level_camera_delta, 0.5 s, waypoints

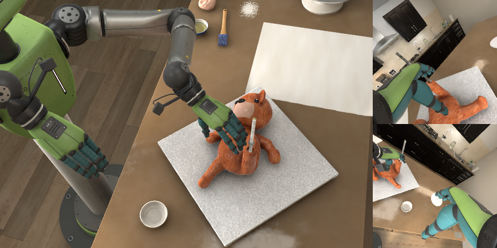R -294 762 414, 0 100 0, 88 0 -48, 96, tips 15 -12 123, 21 106 124, 4 106 125, -13 107 122, -28 104 102. L 23 959 541, 25 94 -23, -69 34 64, 96, tips 15 12 123, 21 -106 124, 4 -106 125, -13 -106 122, -28 -104 102. Camera 1183, -7 84 53, 100 8 0

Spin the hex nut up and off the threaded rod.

R500500501 L529499528500500500500t500500500i500500500m500499500r500499500l500500500
